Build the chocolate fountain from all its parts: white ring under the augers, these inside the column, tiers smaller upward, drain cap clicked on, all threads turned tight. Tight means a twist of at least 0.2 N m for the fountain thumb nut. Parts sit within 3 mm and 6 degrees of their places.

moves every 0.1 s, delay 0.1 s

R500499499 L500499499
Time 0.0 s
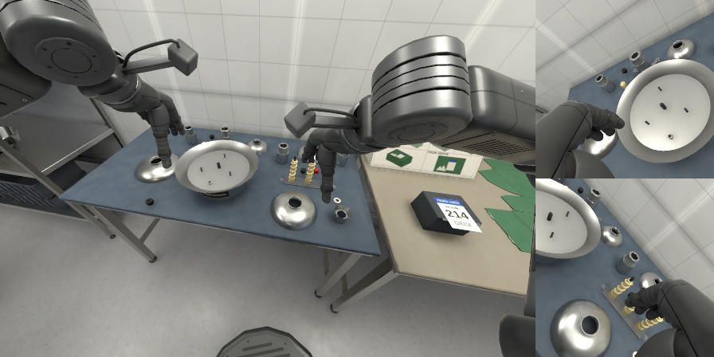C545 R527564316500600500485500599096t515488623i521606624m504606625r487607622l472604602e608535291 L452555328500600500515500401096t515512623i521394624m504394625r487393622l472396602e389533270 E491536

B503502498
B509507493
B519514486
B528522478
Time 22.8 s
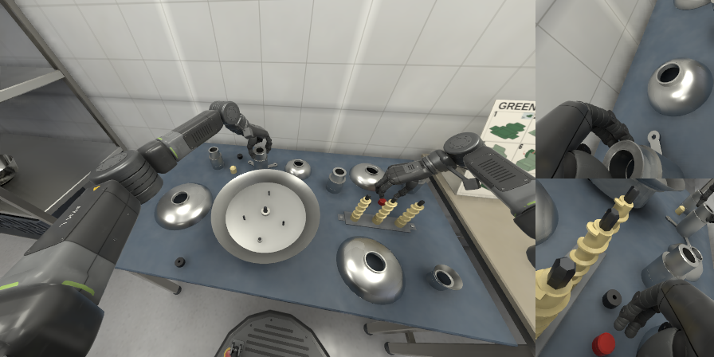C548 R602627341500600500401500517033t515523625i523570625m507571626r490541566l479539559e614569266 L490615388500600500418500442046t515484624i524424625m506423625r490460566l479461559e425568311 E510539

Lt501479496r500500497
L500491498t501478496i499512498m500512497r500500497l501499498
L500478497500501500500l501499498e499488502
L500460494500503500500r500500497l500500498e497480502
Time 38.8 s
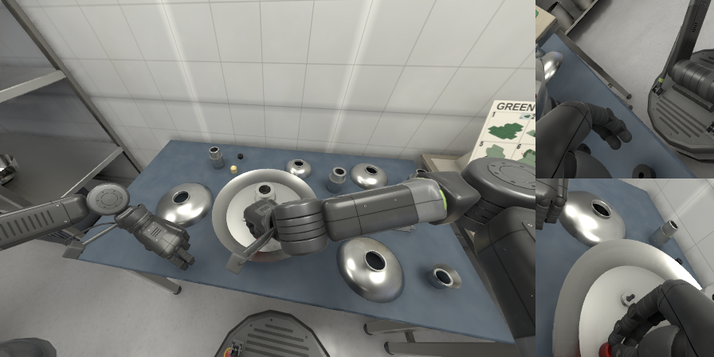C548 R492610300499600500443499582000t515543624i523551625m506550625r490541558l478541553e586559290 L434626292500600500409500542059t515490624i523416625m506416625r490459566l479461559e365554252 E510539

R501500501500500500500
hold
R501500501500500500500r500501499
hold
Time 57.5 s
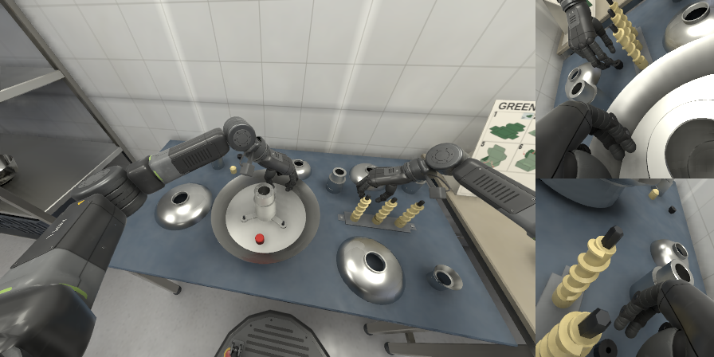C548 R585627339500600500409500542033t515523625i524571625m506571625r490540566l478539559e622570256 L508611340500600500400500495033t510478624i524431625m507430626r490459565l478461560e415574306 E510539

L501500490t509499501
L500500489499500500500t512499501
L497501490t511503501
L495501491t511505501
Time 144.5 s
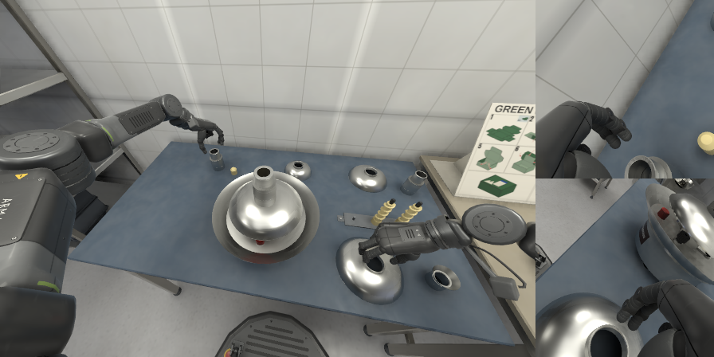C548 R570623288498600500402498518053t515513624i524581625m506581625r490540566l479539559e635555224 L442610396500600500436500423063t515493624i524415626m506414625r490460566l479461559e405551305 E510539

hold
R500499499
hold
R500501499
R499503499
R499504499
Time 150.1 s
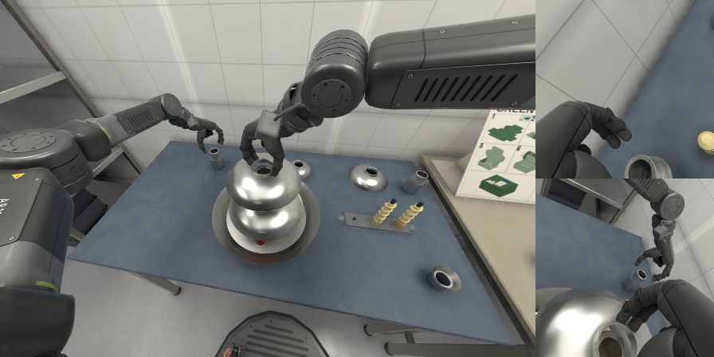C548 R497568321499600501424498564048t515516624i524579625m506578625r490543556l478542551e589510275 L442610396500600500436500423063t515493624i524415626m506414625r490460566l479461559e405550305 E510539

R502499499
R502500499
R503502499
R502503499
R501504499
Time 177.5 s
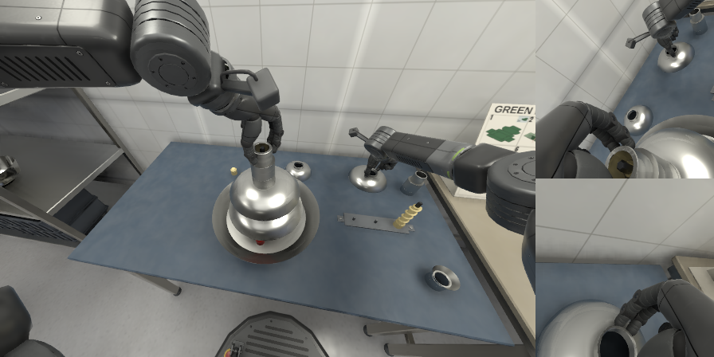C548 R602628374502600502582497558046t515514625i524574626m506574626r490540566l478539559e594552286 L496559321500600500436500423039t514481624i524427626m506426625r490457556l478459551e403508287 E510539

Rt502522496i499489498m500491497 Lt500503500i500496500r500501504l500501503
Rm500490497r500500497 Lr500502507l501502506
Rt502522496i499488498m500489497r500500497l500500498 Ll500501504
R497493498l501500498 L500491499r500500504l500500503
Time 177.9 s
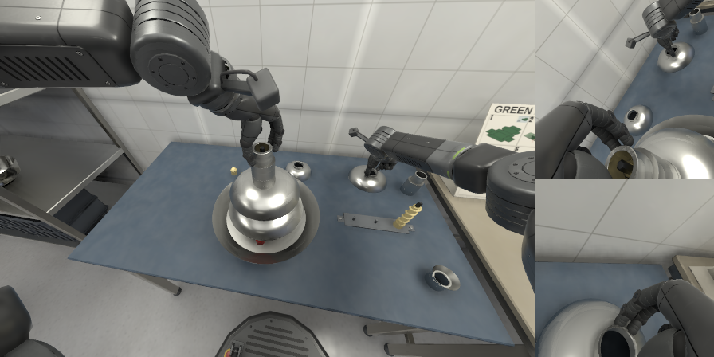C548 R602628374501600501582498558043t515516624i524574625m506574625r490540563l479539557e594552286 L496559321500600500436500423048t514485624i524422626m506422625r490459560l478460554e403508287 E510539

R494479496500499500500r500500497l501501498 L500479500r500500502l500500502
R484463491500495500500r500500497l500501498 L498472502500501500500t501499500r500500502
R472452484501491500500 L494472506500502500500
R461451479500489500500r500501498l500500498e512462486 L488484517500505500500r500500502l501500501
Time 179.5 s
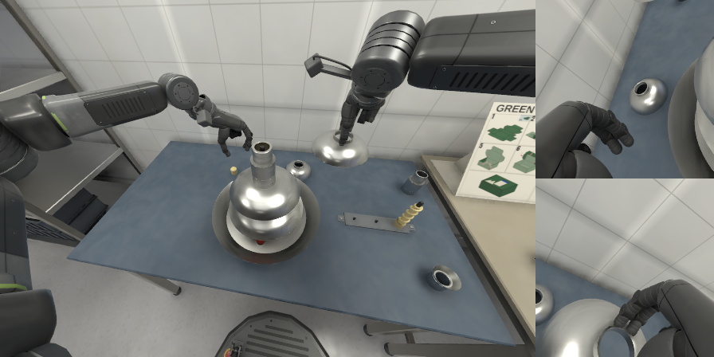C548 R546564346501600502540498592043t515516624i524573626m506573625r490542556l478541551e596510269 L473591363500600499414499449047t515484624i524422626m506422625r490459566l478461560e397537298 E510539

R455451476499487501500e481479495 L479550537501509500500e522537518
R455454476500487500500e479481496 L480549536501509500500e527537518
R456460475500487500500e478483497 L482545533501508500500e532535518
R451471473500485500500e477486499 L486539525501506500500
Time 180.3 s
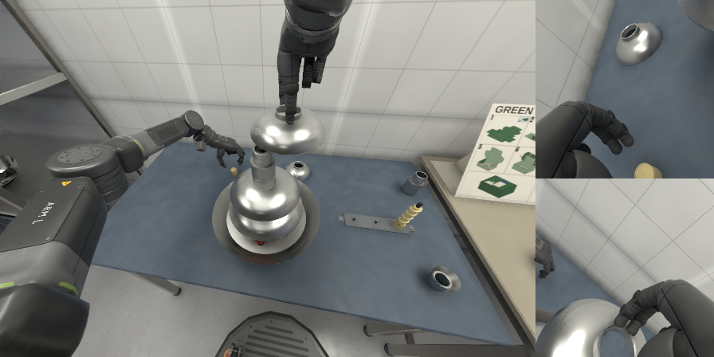C548 R507539326500600502502498600043t515516624i524573626m506573625r490542556l478541551e579497268 L461625386500600499406500466047t515484624i524422626m506422625r490459566l478461560e414561309 E510539

R480520488500494500500e491504508
R493526495500497501500e498507508
R499527498e501509508
R501518499e501506505
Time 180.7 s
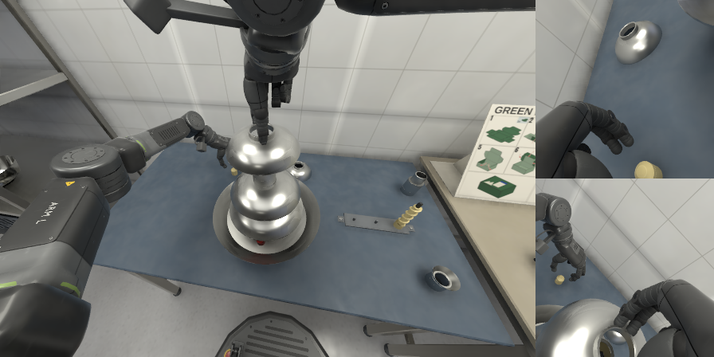C548 R497546321500600502491498600043t515516624i524573626m506573625r490542556l478541551e575497270 L461626386500600500406500466047t515484624i524422626m506422625r490459566l478461560e415561309 E510539

hold
hold
L500498498
R501498498
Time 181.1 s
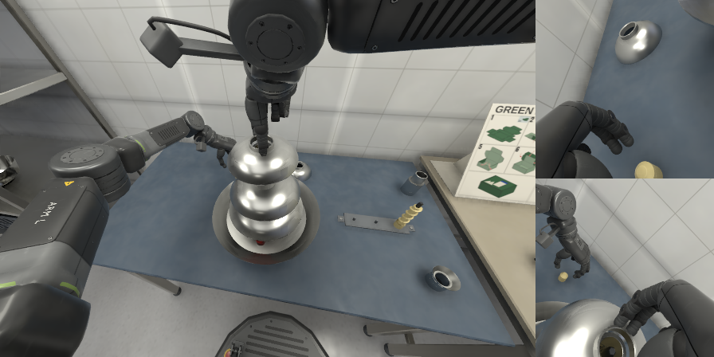C548 R496551321500600502491498600043t515516624i524573626m506573625r490542556l478541551e575499271 L461626386500600500406500466047t515484624i524422626m506422625r490459566l478461560e414561309 E510539

hold
hold
R502499498t503522496 L502498499
hold
hold
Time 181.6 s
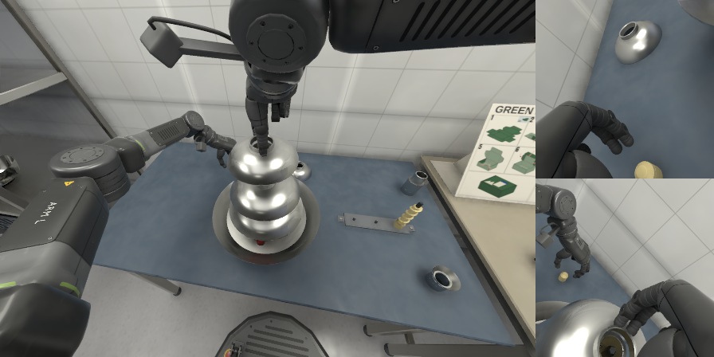C548 R497551321500600502491498600043t515515625i524573626m506573625r490542556l478541551e576499271 L461626386500600500406500466047t515484624i524422626m506422625r490459566l478461560e414561309 E510539

hold
R501498499
R501499500
R502500502
R502502502
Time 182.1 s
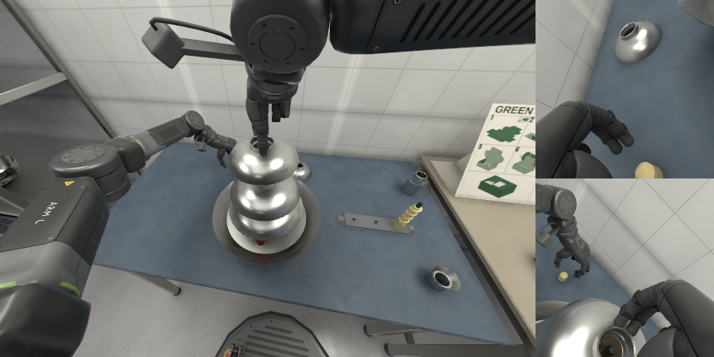C548 R497551321500600502491498600043t516515625i524573626m506573625r490542556l478541551e576499271 L461625386500600500406500466047t515484624i524422626m506422625r490459566l478461560e414561309 E510539

R502503500
R501504498
R501504498
R501504499
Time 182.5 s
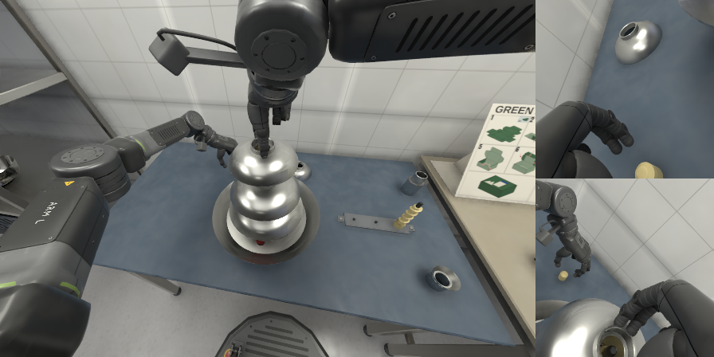C548 R497553322500600502491498600043t516515625i524573626m506573625r490542556l478541551e576500272 L461625386500600500406500466047t515484624i524422626m506422625r490459566l478461560e414561309 E510539

R501504499
R501504499
R501504498
R501504498
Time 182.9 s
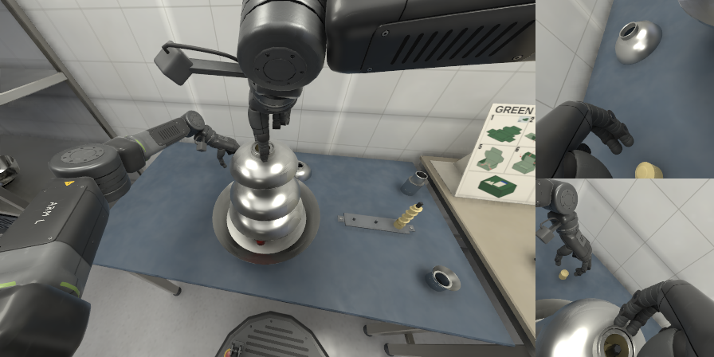C548 R497555322500600502491498600043t516515625i524573626m506573625r490542556l478541551e576500273 L461625386500600500406500466047t515484624i524422626m506422625r490459566l478461560e414561309 E510539

R501504499
R501504499t500522496m499491498
R501503499
R501503498
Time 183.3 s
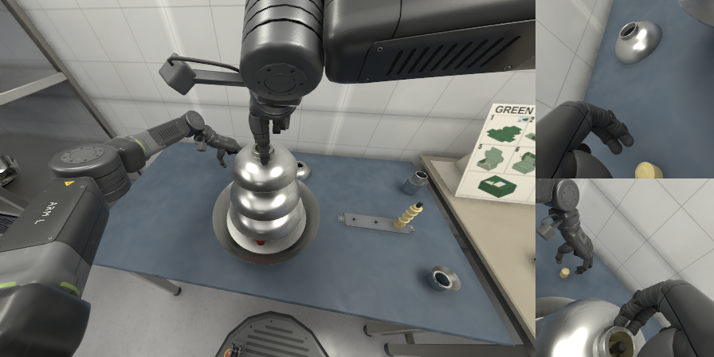C548 R497557322500600502491498600043t516515625i524573626m506573625r490542556l478541551e576501273 L461625386500600500406500466047t515484624i524422626m506422625r490459566l478461560e414561309 E510539

R501503498
R501504498
R500504499
R500504499
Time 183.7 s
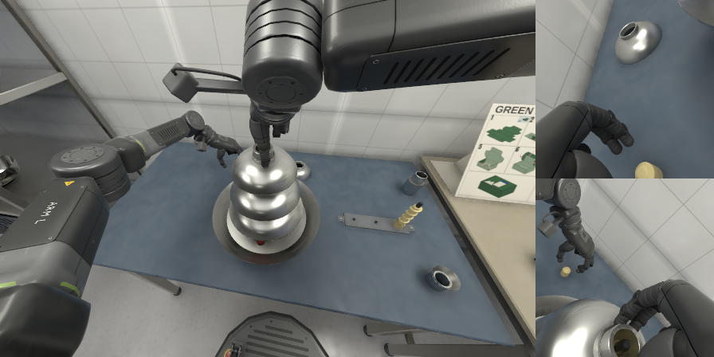C548 R497559322500600502491498600043t515516624i524573626m506573626r490542556l478541551e576502274 L461625386500600500406500466047t515484624i524422626m506422625r490459566l478461560e414561309 E510539

R501504499
hold
hold
hold
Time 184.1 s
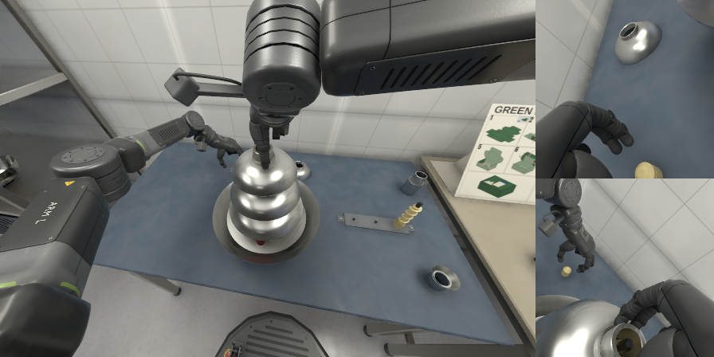C548 R497560322499600502491498600043t514516624i524573626m506573626r490542556l478541551e576502275 L461625386500600500406500466047t515484624i524422626m506422625r490459566l478461560e414561309 E510539

Rt502514498i499493498m500494498
Rt500503500i500498500m500498500
R501502498t500499500i500501500m500501500
R501499498t500499500i500502500m500502500
R501488498t500499500i500502500m500503500
R502476498t500498500i500503500m500503500e499491493
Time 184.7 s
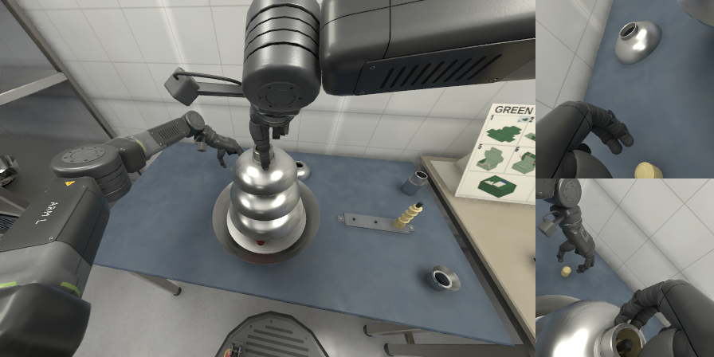C548 R497560322500600502491498600046t514513625i524575626m506574625r490542556l478541551e576502274 L461626386500600500406500466047t515484624i524422626m506422625r490459566l478461560e415561309 E510539

R506468499500501500500t500497500i500506500m500506500r500499502l500499501e502489490
R512472501500502500500t501499500i500505500m500504500r500497503l500499504
R525486505500505500500t501501500r500498506l500499503
R538501509500508500500r500499504l501499506
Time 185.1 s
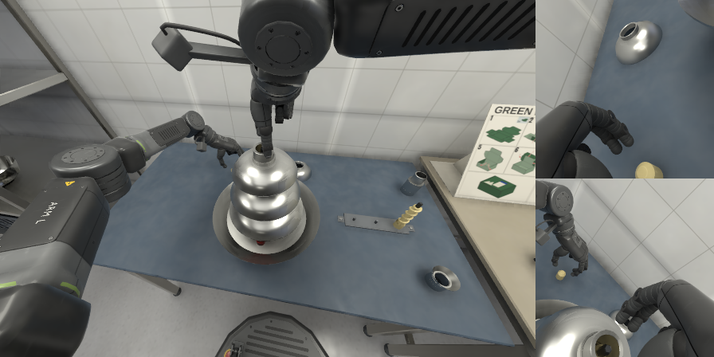C548 R499550322500600502493498600054t514511625i524580626m506580625r490541558l478541553e577499271 L461626387500600500406500466047t515484624i524422626m506422625r490459566l478461560e415561309 E510539

R551515513500511500500r500500503l501499504e531509493
R559522514499513500500r500500502l501499504e535513492
R563525515500514500500i499500500r500500502e537516491
R563526514500514500500r500500502e535517491
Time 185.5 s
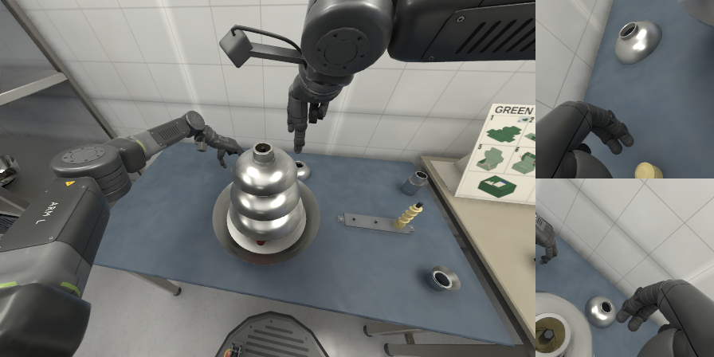C548 R517554327500600501506499600053t515513625i524581626m506580625r490540563l479539558e589502268 L461626386500600500406500466047t515484624i524422626m506422625r490459566l478461560e415561309 E510539

R563527515500514500500r500500502e533518490
R563527515500514500500r500500502e531519490
R562527515500514500500e528521491
R563526515500514500500e526520490
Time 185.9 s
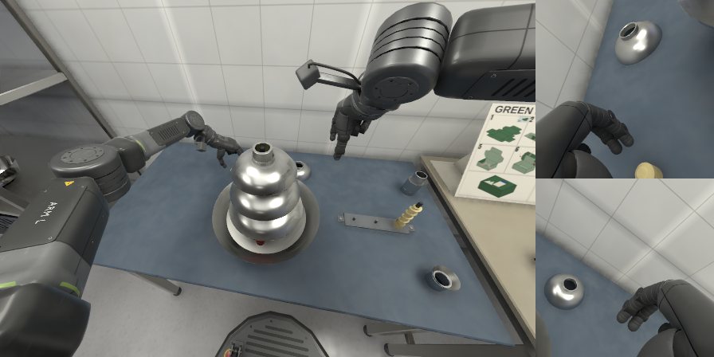C548 R542565333500600501526499597053t515513625i523581626m506580625r490540565l479539559e602509264 L461626386500600500406500466047t515484624i524422626m506422625r490459566l478461560e414561309 E510539

R562527515500513500500e523521491
R562527515500513500500e521520491
R562526515500514500500e517519493
R563527515500514499500
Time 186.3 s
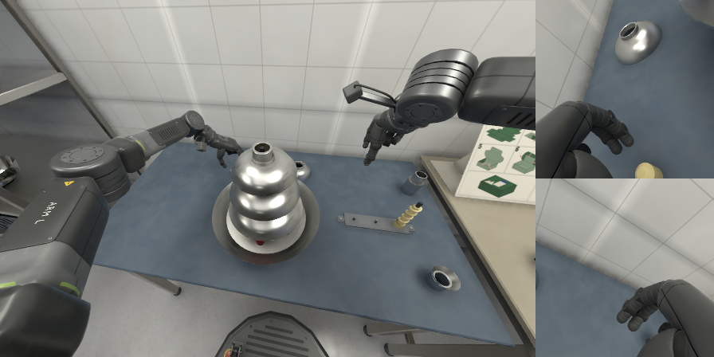C548 R567577339499600501543500590053t515513625i523581626m506580625r490540566l479539559e612517260 L461625386500600500406500466047t515484624i524422626m506422625r490459566l478461560e414561309 E510539

R562526515500514499500
R563527516500514500500
R562526515500514500500e507516500
R562527515500513500500
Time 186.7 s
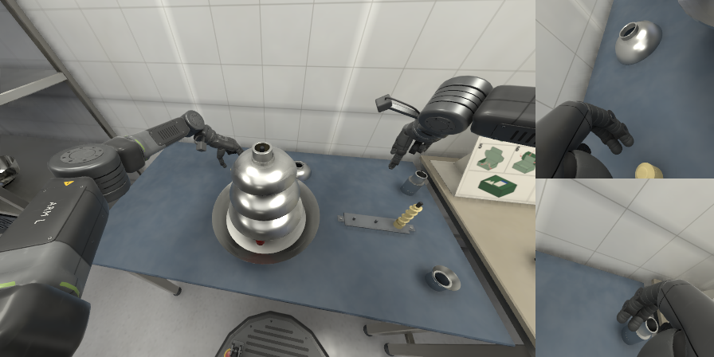C548 R592588346499600500560500580053t515513625i523581626m506580625r490540566l479539559e618526257 L461625386500600500406500466047t515484624i524422626m506422625r490459566l478461560e414561309 E510539

R562526515500513499500
R562527515500514499500
R558525515501513499500e496519514
R553525513501512500500e494519515
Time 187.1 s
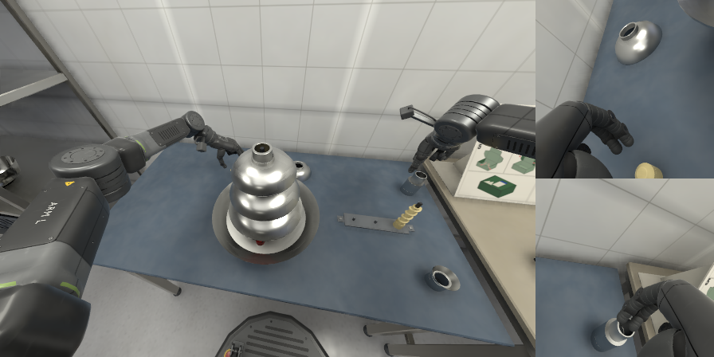C548 R617599352500600499574501568053t515513625i523581626m506580625r490540566l479539559e619533260 L461626386500600500406500466047t515484624i524422626m506422625r490459566l478461560e414561309 E510539

R537523509501508500500e495520514
R521519505501505499500e497520510
R507512502500502499500e498515506
R501503501
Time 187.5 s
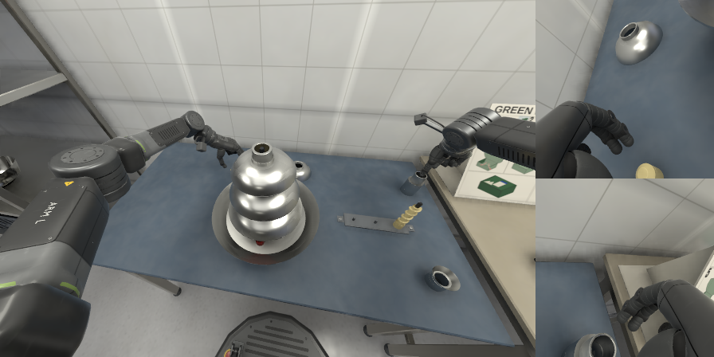C548 R634609356500600500581500558053t515513625i523581626m506580625r490540566l479539559e618541264 L461626386500600500406500466047t515484624i524422626m506422625r490459566l478461560e414561309 E510539

hold
R499498499
hold
hold
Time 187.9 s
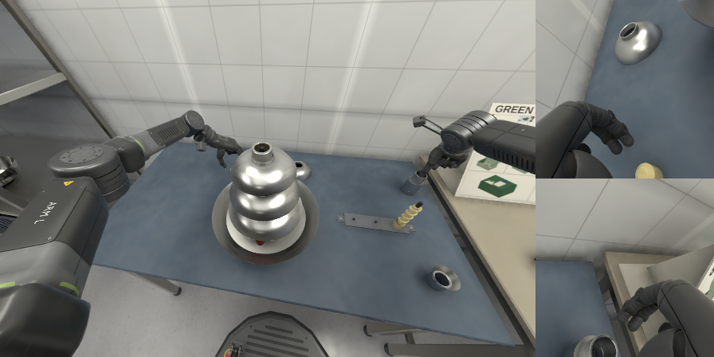C548 R634610356500600500582500558053t515513625i523581626m506580625r490540566l479539559e618542264 L460625386500600500406500466047t515484624i524422626m506422625r490459566l478461560e414561309 E510539

R499499499
R498499500
hold
hold
R499498499
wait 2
R498509500t500505500i500495500m501496500
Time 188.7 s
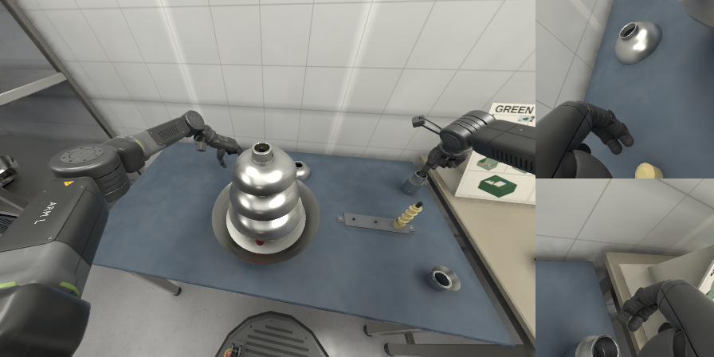C548 R634610356500600500582500558053t515513625i523581626m506580625r490540566l479539559e617542264 L461625386500600500406500466047t515484624i524422626m506422625r490459566l478461560e414561309 E510539

R497519501i500498500m500497500
R498525500t500502500m500498500
R499521500t500502500i500498500m500498500
R500513499t500509499i500494499m500495499r500501498l500500499
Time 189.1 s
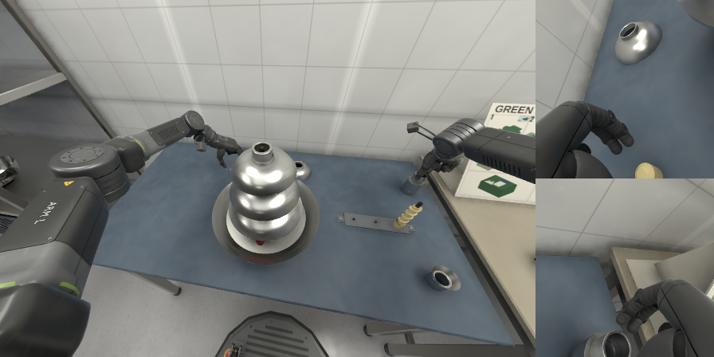C548 R633616357500600500582500558046t515517625i523578626m506577625r490540566l479539559e617545266 L461625386500600500406500466047t515484624i524422626m506422625r490459566l478461560e414561309 E510539

R499504499501500500500t500502500i500498500m500499500r500501500l500500501
Rt500499500r500500501
Rl500500501
hold
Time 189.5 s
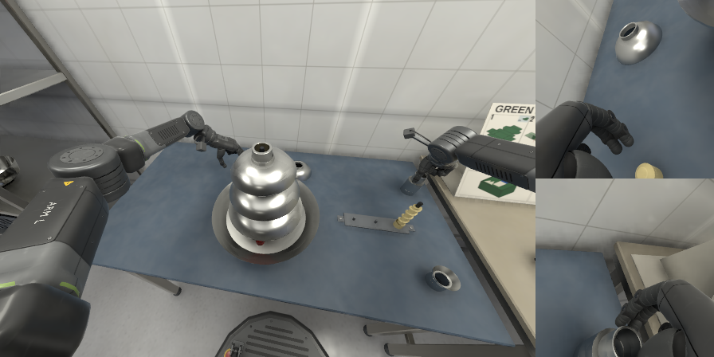C548 R633620357500600500582500558040t515520624i523575625m506575625r490540566l479539560e617547266 L461625386500600500406500466047t515484624i524422626m506422625r490459566l478461560e414561309 E510539

Rt500505500i500495500m500495500
hold
Rt500505500i500495500m500495500
Rt500504500i500494500m500495500
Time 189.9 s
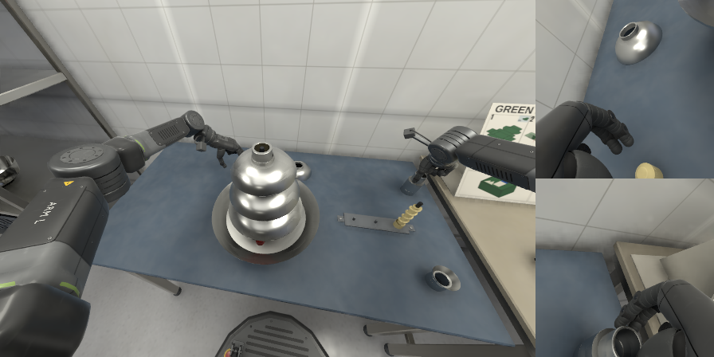C548 R633620357500600500582500558034t515522624i523571626m506571625r490540566l478539560e617547266 L460625386500600500406500466047t515484624i524422626m506422625r490459566l478461560e414561309 E510539

Rt500499500m500498500
Rt500504499i500498499m500498499
Rt501513497i499496498m500495498r500500498l501500498
Rt502522495i499493498m500492497r500500497l501500497
R497492498t502522494i499490498m500491497r500500497
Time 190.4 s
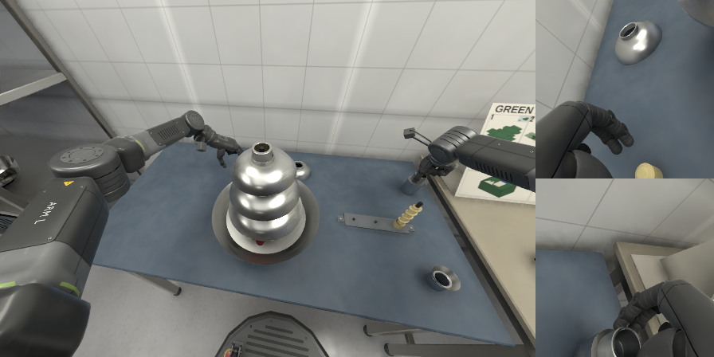C548 R633620357500600500582500558032t515523624i524569625m506570625r490540566l479539560e617547266 L461625386500600500406500466047t515484624i524422626m506422625r490459566l478461560e414561309 E510539

R493480497500499500500t502521494i499489498m500490497r500500497l501500497
R482468495500496500500i499488497m500489496r500500497e503482493
R466461490500492500500r500500497l501501497e505476489
R453460486500490500500r500500497e505475487
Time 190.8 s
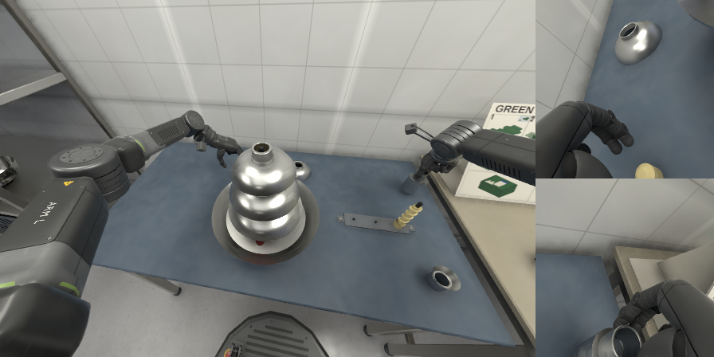C548 R630614356500600500581500559030t515525624i524569626m506570625r490540562l479539556e618544264 L460625386500600500406500466047t515484624i524422626m506422625r490459566l478461560e413561309 E510539

R447460484500489500500l500500498e503477489
R444460484500488500500i498489497r500501497l500500498e501479493
R443459484500487500500e498478493
R443461484499487500500
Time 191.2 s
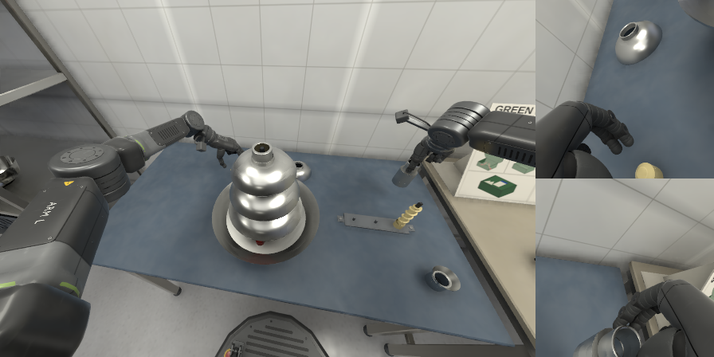C548 R610599351500600501571499570030t515525624i524569625m506569625r490540559l479540553e620534259 L461625386500600500406500466047t515484624i524422626m506422625r490459566l478461560e414561309 E510539

R443460485499487500500t502521494r499501499l500501499
R443460485499488500500
R444460484500488501500e488478503
R443460484500488501500r500501499l500501499
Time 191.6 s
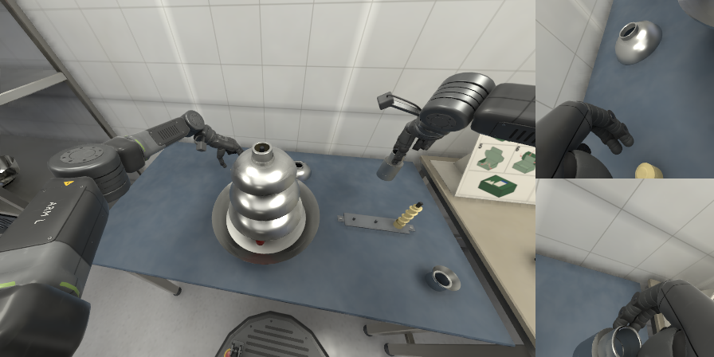C548 R588583345500600500558500582030t515525624i524569625m506569625r490541557l479541552e618526258 L461625386500600500406500466047t515484624i524422626m506422625r490459566l478461560e414561309 E510539

R444460484500488500500
R444461484499487500500
R445461484500487500500e479477507
R445460484500488500500e476475507
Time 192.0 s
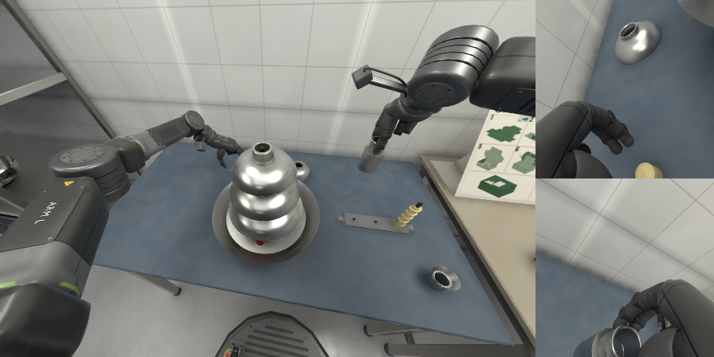C548 R565568339500600500543500590030t515525624i524569625m506569625r490542556l478542551e612517260 L461625386500600500406500466047t515484624i524422626m506422625r490459566l478461560e414561309 E510539

R444459484500488500500e474476508
R444460484500488501500e472479509
R444460484500487501500e470479508
R445461484500488500500e468479507
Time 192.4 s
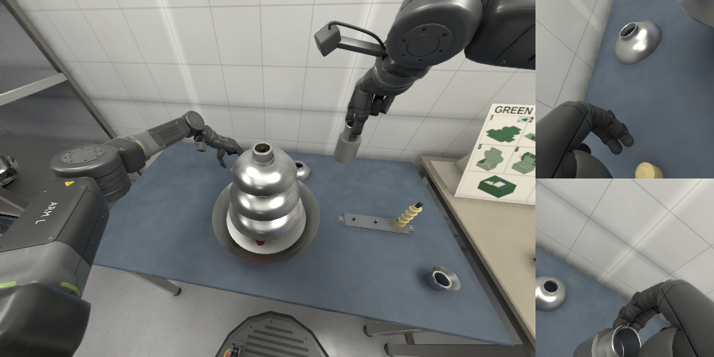C548 R543553333500600500527499596030t515525624i524569625m506569625r490542556l478542551e602508263 L461626386500600500406500466047t515484624i524422626m506422625r490459566l478461560e414561309 E510539

R445461484500488500500e466480507
R445462483500488500500e464482507
R445464484500487501500e464484506
R446473484500487501500e464487506
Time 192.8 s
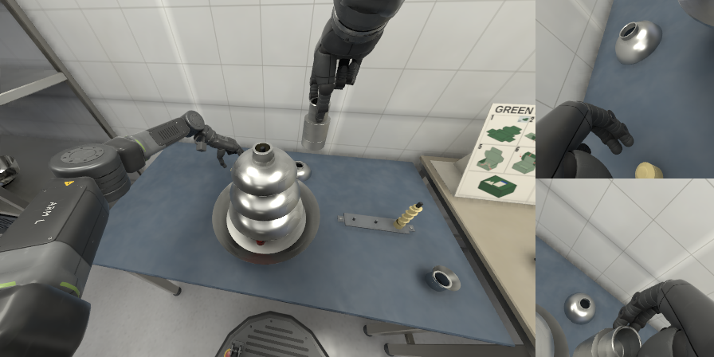C548 R521538327501600500510500599030t515525624i524569625m506569625r490542556l478542551e588499265 L461625386500600500406500466047t515484624i524422626m506422625r490459566l478461560e414561309 E510539

R449485485500488501500
R459499487500491500500
R473509491500494500500
R486511495500497501500
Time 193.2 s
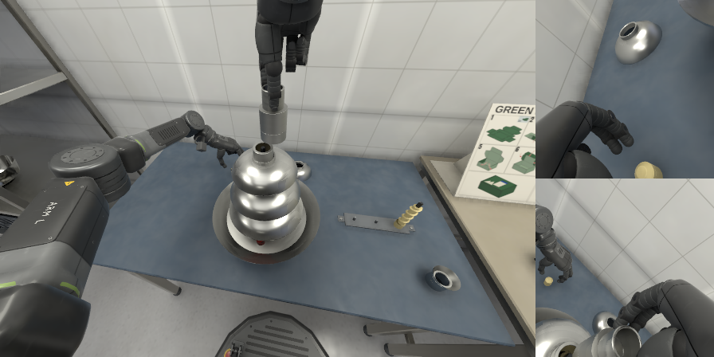C548 R500531322500600500494500600030t515525624i524569625m506569625r490542556l478542551e575495268 L461625386500600500406500466047t515484624i524422626m506422625r490459566l478461560e415561309 E510539

R496506497
hold
hold
hold
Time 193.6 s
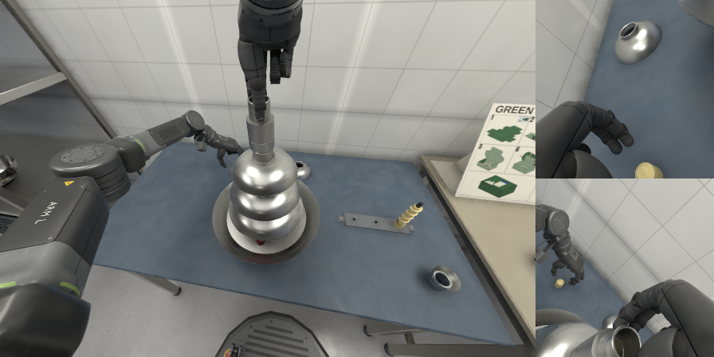C548 R496534321500600500491500600030t515525624i524569625m506569625r490542556l478542551e573496269 L461625386500600500406500466047t515484624i524422626m506422625r490459566l478461560e414561309 E510539

hold
hold
R502499499
R503499499
hold
